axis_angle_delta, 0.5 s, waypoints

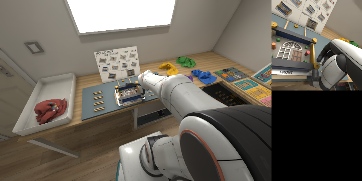R 479 -94 83, -1 -1 -100, 91 -42 -1, 15, tips 24 41 154, 24 93 157, 9 62 105, -14 57 94, -31 56 85. Base. Camera 15 129 669, 64 -23 -73, -34 -94 0

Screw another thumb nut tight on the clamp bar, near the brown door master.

position: 0.2 -0.1 0.0; rotation: 0.01 0.00 1.00 33.4; gripper: 1.6; thumb: 0.0 0.0 0.0; index: 0.0 0.0 0.0; middle: 0.0 0.0 0.0; ring: 0.0 0.1 -0.1; little: 0.0 0.0 0.0
base: 0.0 0.0 0.0
